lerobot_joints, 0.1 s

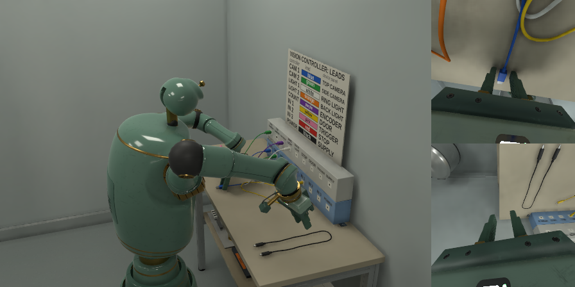R joints 32 132 -29 127 135 -47 10, 409 -429 1017, 41 10 -91, -24 97 0, 31. L joints 83 52 -88 124 123 -111 -74, 354 206 814, -27 1 -96, -3 -100 0, 30. Torso joints 238. Base. Camera -136 -1414 1766, 25 88 -40, 96 -28 -3
{"right_j1.pos": 31.9, "right_j2.pos": 131.7, "right_j3.pos": -28.5, "right_j4.pos": 127.1, "right_j5.pos": 134.8, "right_j6.pos": -47.2, "right_j7.pos": 10.0, "right_grip.pos": 28, "left_j1.pos": 83.2, "left_j2.pos": 52.0, "left_j3.pos": -88.4, "left_j4.pos": 124.3, "left_j5.pos": 123.4, "left_j6.pos": -110.6, "left_j7.pos": -73.7, "left_grip.pos": 27, "t1.pos": 237.8, "forward.pos": 0.0, "left.pos": 0.0, "turn_left.pos": 0.0}

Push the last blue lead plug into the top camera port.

{"right_j1.pos": 31.9, "right_j2.pos": 131.7, "right_j3.pos": -28.4, "right_j4.pos": 127.1, "right_j5.pos": 134.9, "right_j6.pos": -47.2, "right_j7.pos": 10.1, "right_grip.pos": 28, "left_j1.pos": 82.8, "left_j2.pos": 52.0, "left_j3.pos": -88.4, "left_j4.pos": 124.3, "left_j5.pos": 123.1, "left_j6.pos": -110.4, "left_j7.pos": -73.9, "left_grip.pos": 0, "t1.pos": 237.6, "forward.pos": 0.2, "left.pos": 0.0, "turn_left.pos": 0.0}
